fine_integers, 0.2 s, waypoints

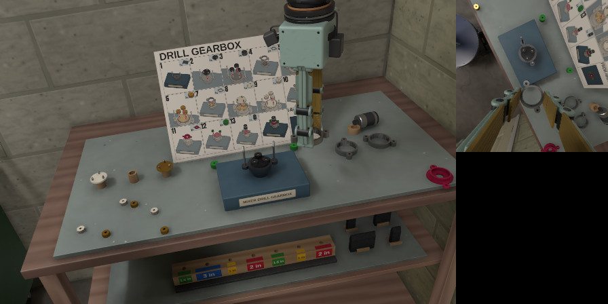R 548 -598 175, 1 -2 -100, 84 -54 1, 56. Camera -162 -364 637, 82 -6 -56, -15 -98 -11
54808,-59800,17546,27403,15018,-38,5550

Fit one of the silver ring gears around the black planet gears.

56604,-54236,18446,27374,15471,-34,4613
